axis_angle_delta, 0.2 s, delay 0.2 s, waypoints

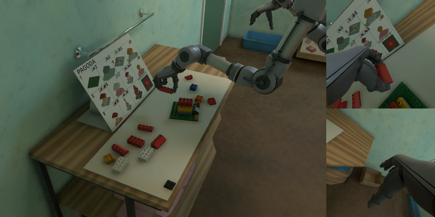R 401 -303 993, 1 -10 -100, 100 1 1, 96, tips 15 -12 123, 26 105 124, 5 106 125, -16 106 122, -40 102 103. L 525 373 859, 1 0 -100, -97 -24 -1, 57, tips 15 -7 125, 23 -80 125, 5 -80 125, -12 -41 57, -27 -39 53. Base. Camera -202 1265 1583, 52 -62 -59, -77 -64 0

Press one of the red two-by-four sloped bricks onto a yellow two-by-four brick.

right position: 0.0 0.0 0.0; rotation: -0.19 0.71 0.68 0.3; thumb: 0.0 0.0 0.0; index: 0.0 0.0 0.0; ring: 0.0 0.0 0.0
left position: -7.4 -2.9 1.0; rotation: -0.01 0.06 1.00 14.0; gripper: 4.4; thumb: 0.3 -3.4 -0.6; index: -0.1 1.8 -0.3; middle: 0.0 1.8 -0.5; ring: 0.0 0.0 -0.1; little: 0.0 -0.1 -0.1
base: 0.0 0.0 0.0
